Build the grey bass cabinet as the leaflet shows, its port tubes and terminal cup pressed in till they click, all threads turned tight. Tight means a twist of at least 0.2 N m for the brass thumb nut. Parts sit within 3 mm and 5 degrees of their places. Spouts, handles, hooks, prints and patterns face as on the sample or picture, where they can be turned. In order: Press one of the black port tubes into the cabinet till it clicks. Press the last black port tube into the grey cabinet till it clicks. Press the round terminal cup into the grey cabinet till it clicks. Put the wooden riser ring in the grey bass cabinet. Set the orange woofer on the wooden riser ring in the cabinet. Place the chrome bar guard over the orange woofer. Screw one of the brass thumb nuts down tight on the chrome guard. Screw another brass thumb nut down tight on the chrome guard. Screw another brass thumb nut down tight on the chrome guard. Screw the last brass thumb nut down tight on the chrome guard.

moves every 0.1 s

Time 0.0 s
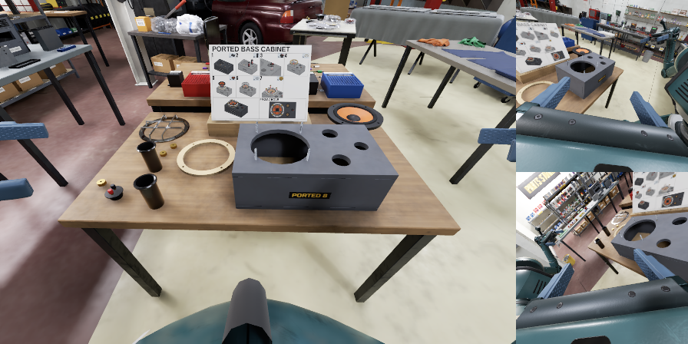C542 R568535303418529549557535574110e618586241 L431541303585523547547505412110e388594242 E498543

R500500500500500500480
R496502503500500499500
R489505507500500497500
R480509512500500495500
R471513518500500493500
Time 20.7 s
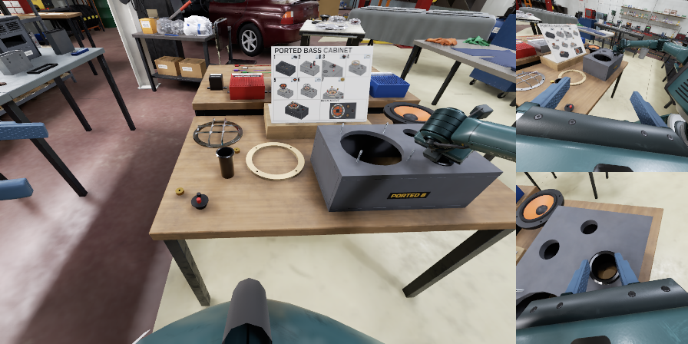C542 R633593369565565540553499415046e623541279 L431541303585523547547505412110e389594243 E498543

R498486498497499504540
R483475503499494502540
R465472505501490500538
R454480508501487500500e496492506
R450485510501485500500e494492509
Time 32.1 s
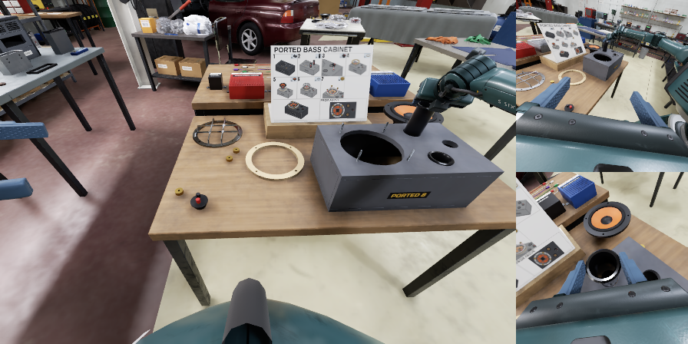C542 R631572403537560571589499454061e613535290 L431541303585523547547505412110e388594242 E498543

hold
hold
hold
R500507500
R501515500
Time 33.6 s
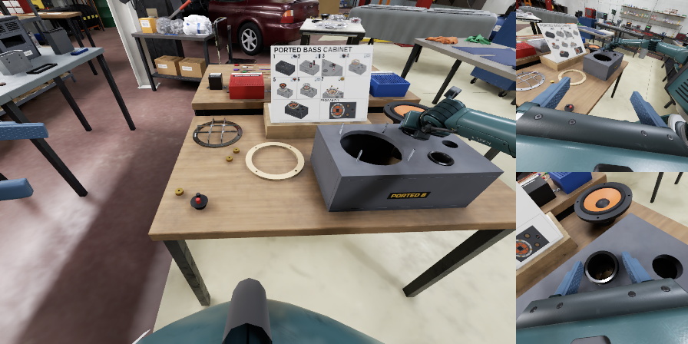C542 R632594403538560571589498454070e612544291 L431541303585523547547505412110e388594242 E498543

hold
hold
hold
R500495501
R500491501500500500476
R500493500
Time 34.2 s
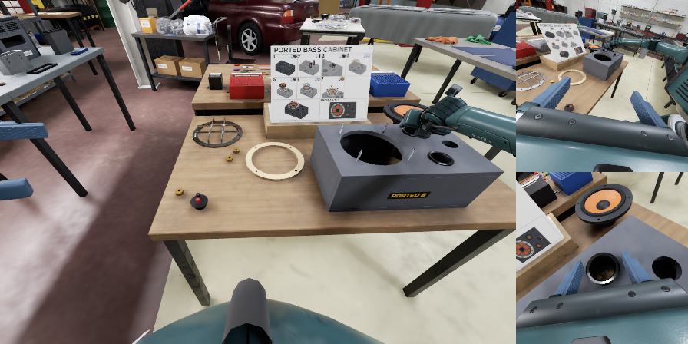C542 R632592403538560571589498454070e612543291 L431541303585523547547505412110e388594242 E498543

R500497500
hold
hold
hold
R500501500
R500504500
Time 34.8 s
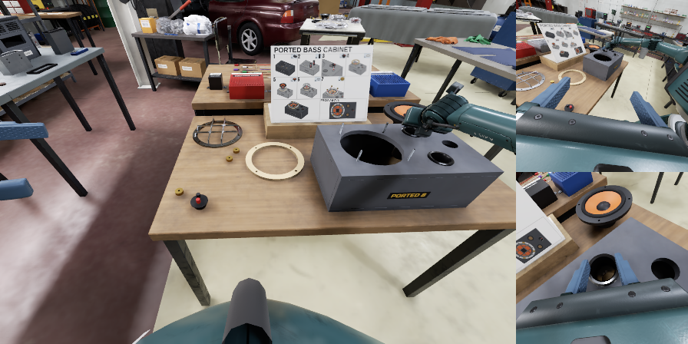C542 R632591403538560571589498454046e612543291 L431541303585523547547505412110e388594242 E498543

R500507500
R500509500
R500509500
R501513500499501501500
R501517500
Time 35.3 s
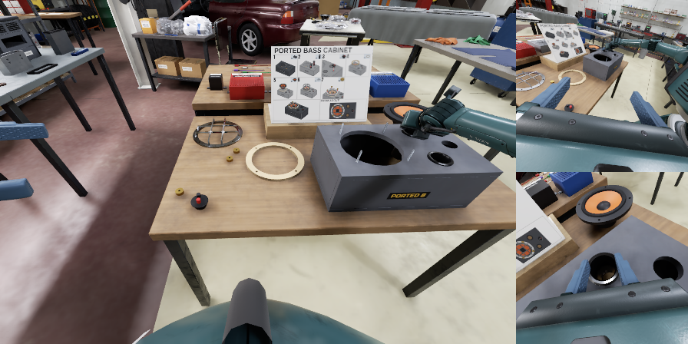C542 R632593404538559572589499454046e612544292 L431541303585523547547505412110e389594243 E498543

R501520499
R501523499
R501523498
hold
hold
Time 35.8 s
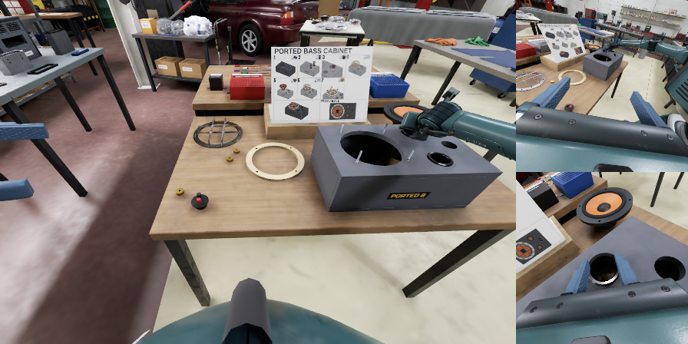C542 R632593404539557573589499454046e612545293 L431542303585523547547505412110e389595243 E498543

R501504498e501495499
R499485496496500502540e505485497
R491470492498497502540
R480462484500495501539
R472465478501494500500
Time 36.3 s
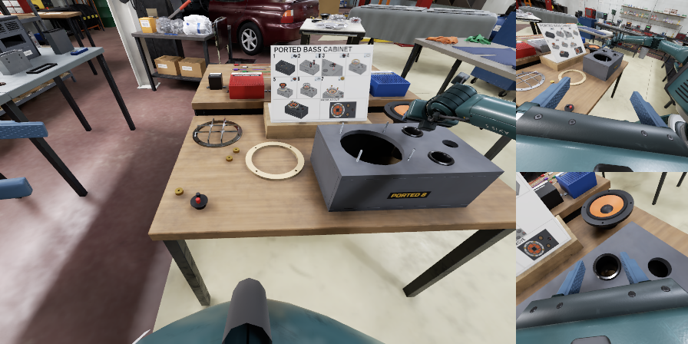C542 R627583400535560572590499457069e616538287 L431541303585523547547505412110e388594242 E498543

R468468476501493500500
R466468474500493500500
R465467473500492500500
R465468473501492500500
R465468473501492500500
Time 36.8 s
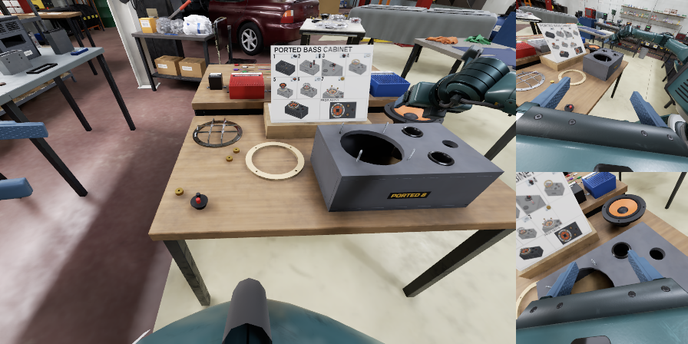C542 R611567387526559576595499468090e624534275 L431541303585523547547505412110e388594242 E498543

R466469473501493500500
R465469473501493500500
R465469473500492500500e503490491
R467471475500492500500e502489493
R472475478501494500500
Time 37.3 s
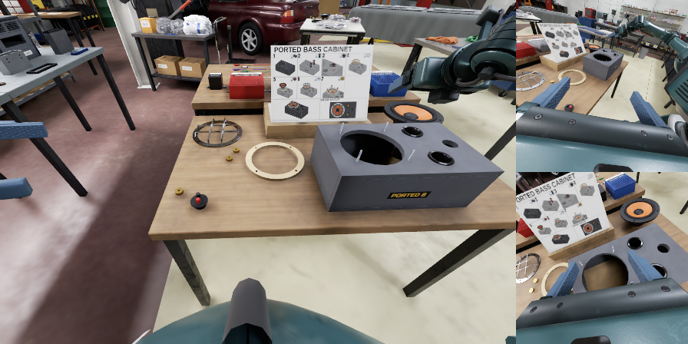C542 R590549372514558581599500483090e627529269 L431541303585523547547505412110e388594242 E498543

R478481483501495500500
R485487489
R491492494500498500500
R496497497
hold
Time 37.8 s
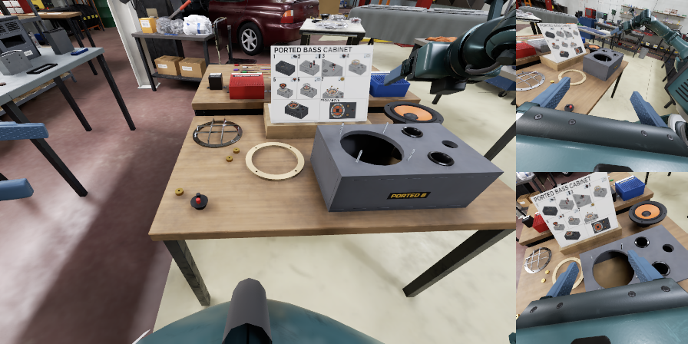C542 R582542366509557582599500489090e627528268 L431541303585523547547505412110e389594242 E498543

R500500500
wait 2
L501500501
L502501503499500500500
L504501506497500500500e499499506
L506502509495499500500e499498510
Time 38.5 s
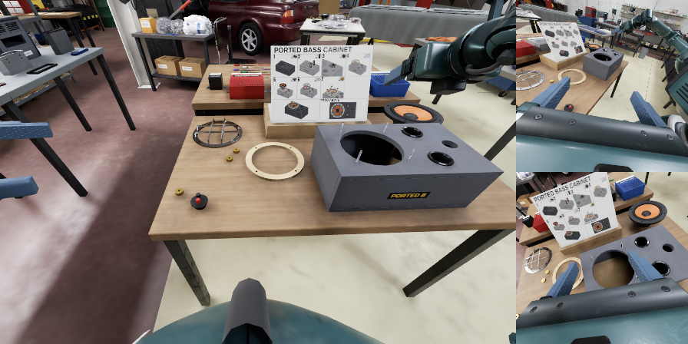C542 R582542366509557582599500489090e627528268 L432542305585524546547503412110e388594243 E498543

L509503512494499500500e499497512
L511503514493499500500e500496514
L513504517492498500500e500495516
L515505519490497501500e499493518
L517506521489497502500e499491520
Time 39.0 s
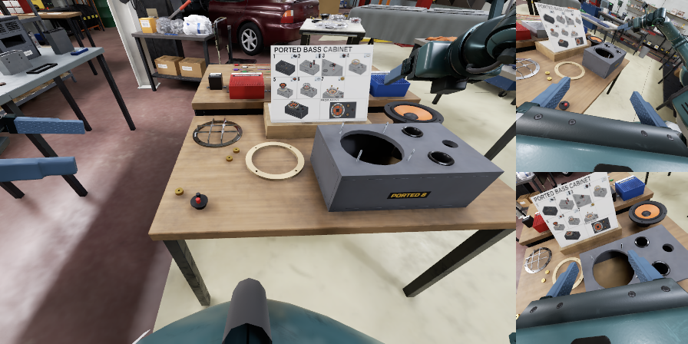C542 R582542366509557582599500489090e627528268 L438544313584531545550490414110e388591252 E498543

L519506522489496503500e499490521
L520507523489495503500e499489522
L521509523489494504500e499487522
L521510523489492505500e499485522
L521510523490491506500e499483522
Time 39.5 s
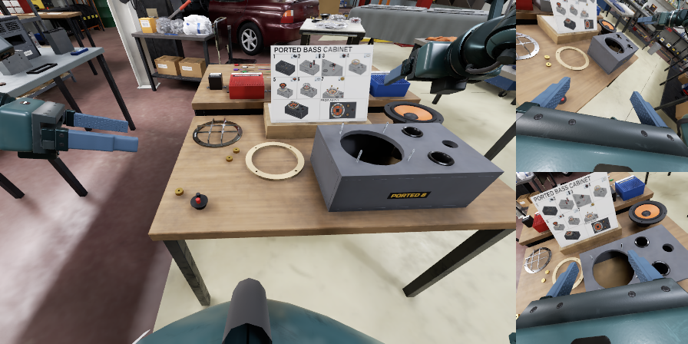C542 R582542366509557582599500489090e627528268 L449548326576547545559477423110e387584264 E498543

L520511523490490506500e499481522
L518512523491489507500e499480521
L515512523493488507500e499479519
L512512522495486508500e498478517
L509513521496485508500e499477516
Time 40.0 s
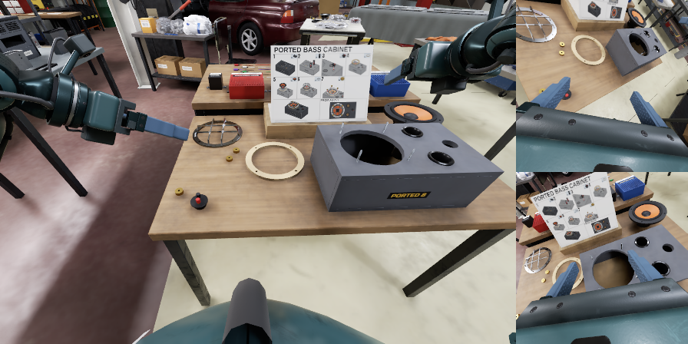C542 R582542366509557582599500488090e627528268 L459555338558563551577476442110e387573275 E498543

L506512521497485507500e499477514
L503511521499486507500e498477512
L499510519500486507500e499477511
L497509518501486507500e498478509
L495507517502486506500e499478508
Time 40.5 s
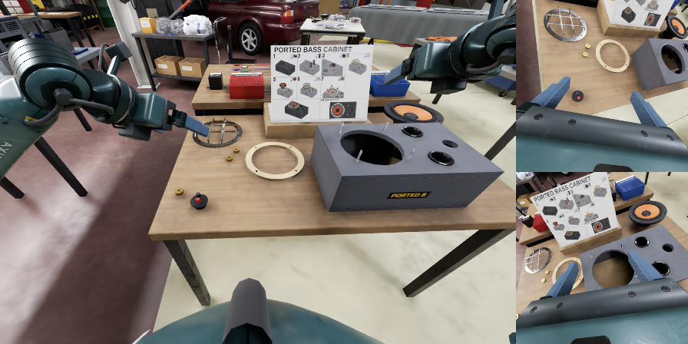C542 R582542366509557582599500489090e627528268 L460561349533571562593487465110e386560282 E498543

L493506515503488505500e500481506
L491505514504489505500e499484504
L491503513504490504500e497485502
L492502511504491503500e498485502
L492501509503493503500e499488502
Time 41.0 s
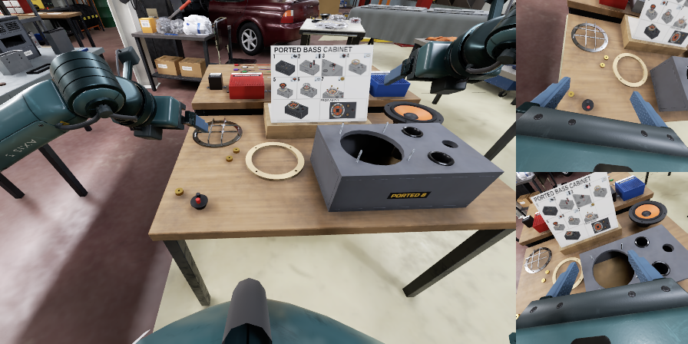C542 R582542366509557582599500489090e627528268 L455563357514568572599496485110e385551284 E498543

L493501507503494503500e500492502
L495501505502496502500e500495501
L497500503502498501500e498495499
L498500501501499500500
hold
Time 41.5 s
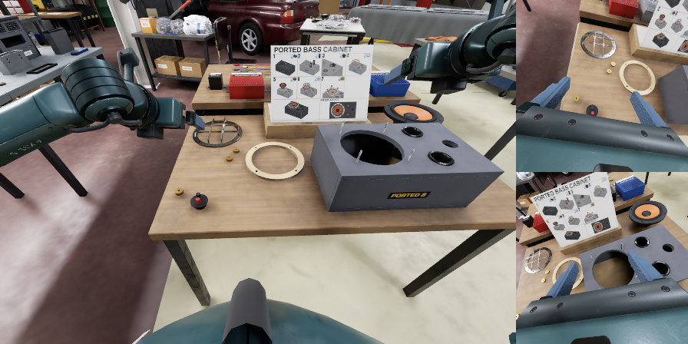C542 R582542366509557582599500489090e627528268 L453563359507565575600500491110e385548284 E498543

hold
L501504500500503500470
L502509500500506500500
L502515500500510500500
L502520499500513500500
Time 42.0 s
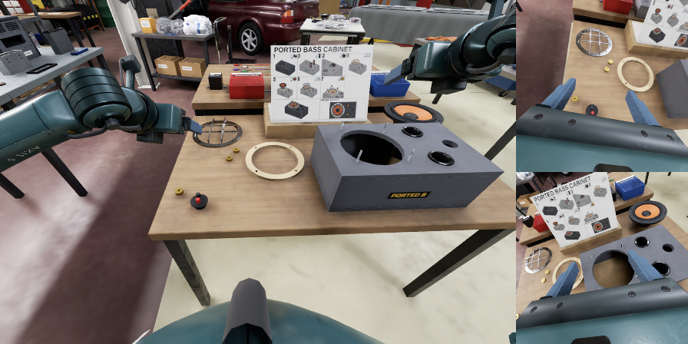C542 R582542366509557582599500489090e627528268 L453567359513566574598500483086e383550282 E498543

L503523499500516501500
L504525500500518501500
L503525500500518500500
L503526499500518500500
L503526498500518500500
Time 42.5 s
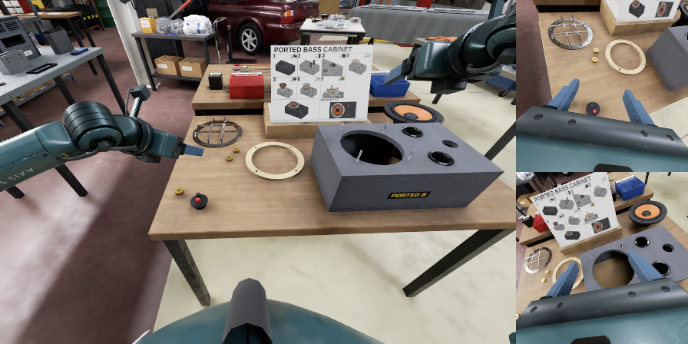C542 R582542366509557582599500489090e627528268 L455581358536566566588501452080e378554274 E498543

L503525498500518500500
L502526498500518500500
L503526498500518500500
L503525498500518501500e502502502
L503526498500518501500
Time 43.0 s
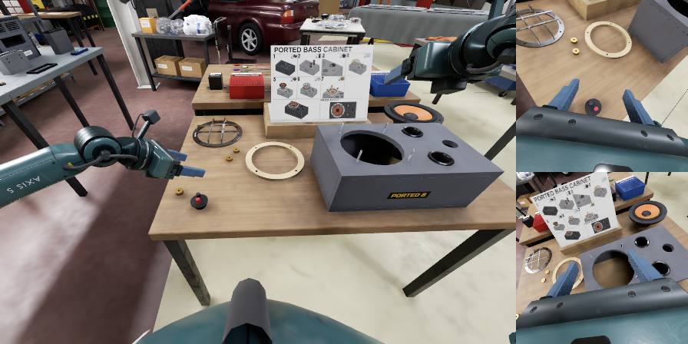C542 R582542366509557582599500489090e627528268 L457595357555567550567500425080e378557272 E498543

L502525498500518500500
L502526497500518500500
L502525497500518500500
L502527497500517500500
L502527498501514500500
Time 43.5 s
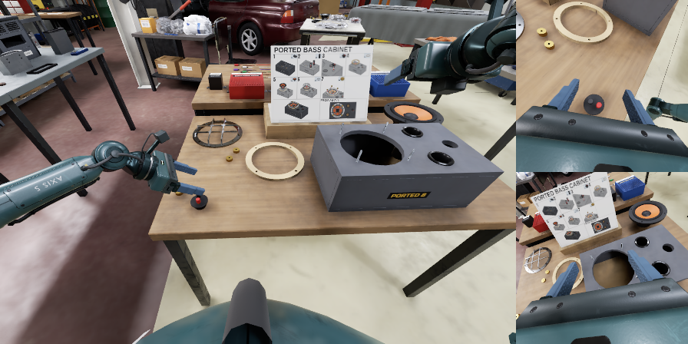C542 R582542366509557582599500489090e627528268 L458610356569567529539500408080e382564275 E498543

L501527498501510501500
L500520499500505501500
L500512500
L500506500
hold
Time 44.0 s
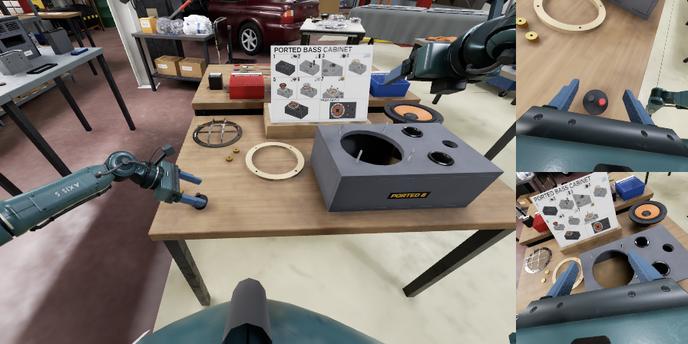C542 R582542366509557582599500489090e627528268 L458619355571567522530500405080e386568277 E498543

hold
hold
hold
L494502498500500500494
L489505497
L491509497
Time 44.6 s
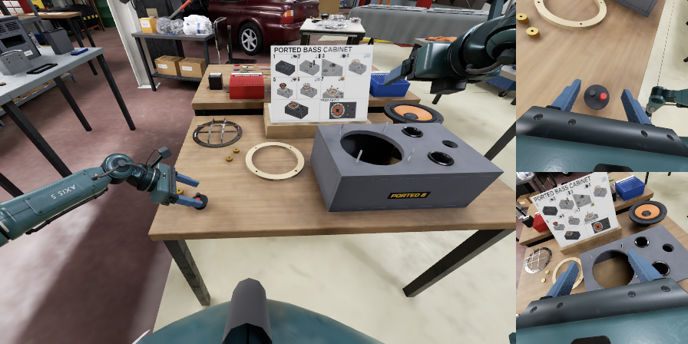C542 R582542366509557582599500489090e627528268 L455621354571567522530500405074e385569276 E498543

L495511498
L498511499
L499508500
L500505501501500499500
hold
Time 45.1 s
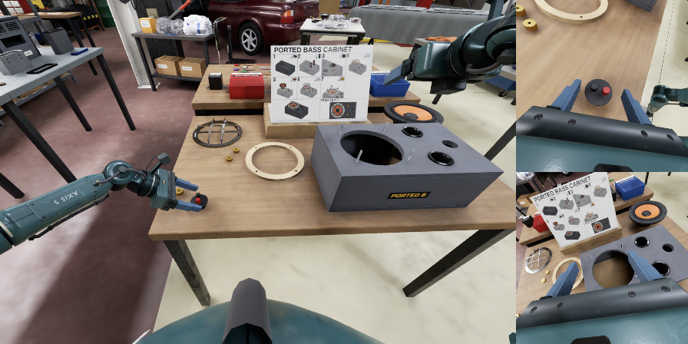C542 R582542366509557582599500489090e627528268 L454625354571566523530500405074e385571275 E498543

hold
L500499500500500500469
hold
L500500500
hold
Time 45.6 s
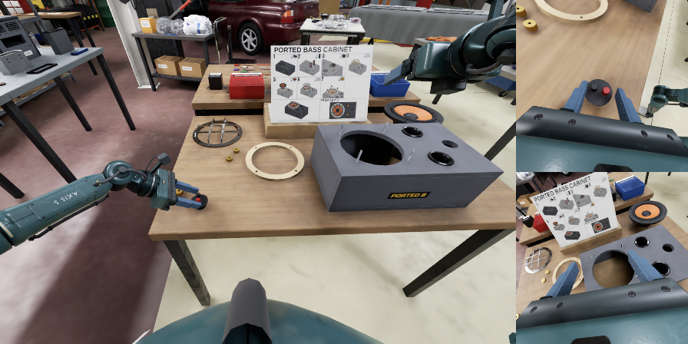C542 R582542366509557582599500489090e627528268 L454625354571566523530500405046e385571275 E498543

hold
hold
hold
hold
L500500500500500500537
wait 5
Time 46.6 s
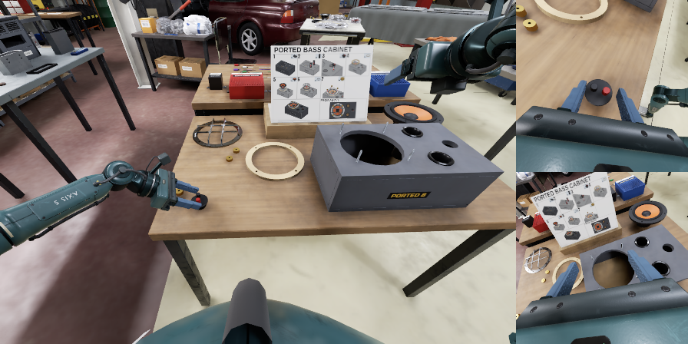C542 R582542366509557582599500489090e627528268 L455625354571566523530500405060e385571275 E498543

hold
hold
hold
hold
L500497500
L500492499
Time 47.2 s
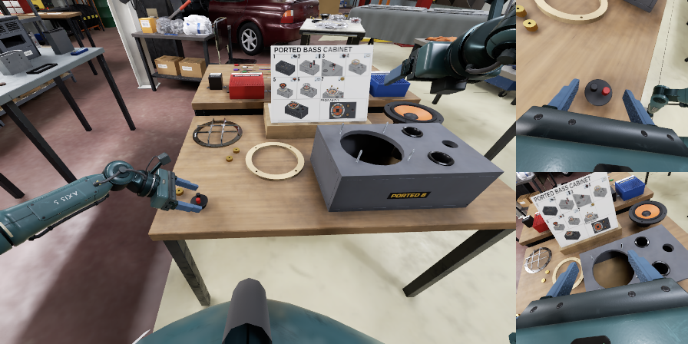C542 R582542366509557582599500489090e627528268 L455625354571566523530500405080e385571275 E498543

L500487499499500501500
L500484500
L500484500
L500486499
L500490500
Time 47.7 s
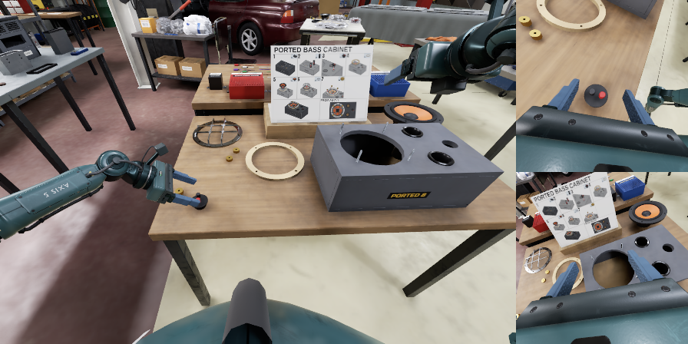C542 R582542366509557582599500489090e627528268 L454617354571567522530500405080e383567275 E498543

hold
hold
hold
L501506502500500500494
L503512504
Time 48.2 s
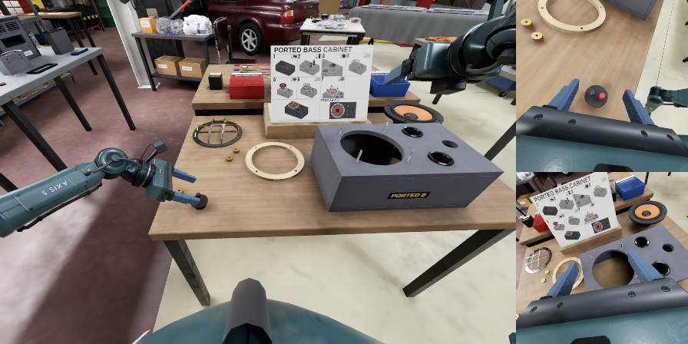C542 R582542366509557582599500489090e627528268 L455617354571567522530500405079e383567275 E498543

L503516504
L502517504
L501516502
L501514500
L500510500
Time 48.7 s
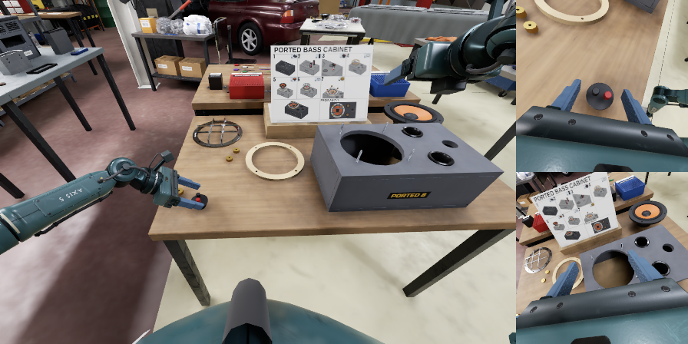C542 R582542366509557582599500489090e627528268 L456625355571567522530500405074e387571276 E498543

L500507501
L500504501
L500502500
hold
L500500500500500499469
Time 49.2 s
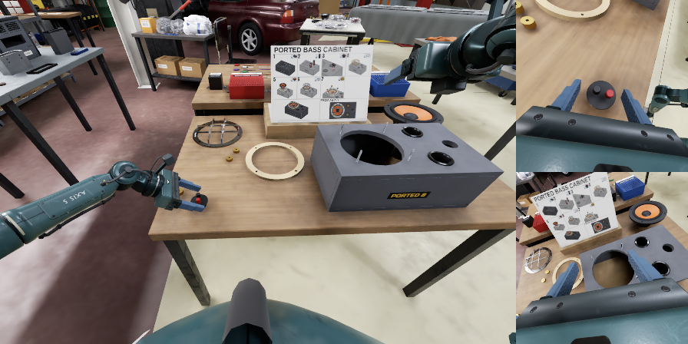C542 R582542366509557582599500489090e627528268 L456627356571567522530500405074e387572277 E498543

hold
hold
hold
hold
hold
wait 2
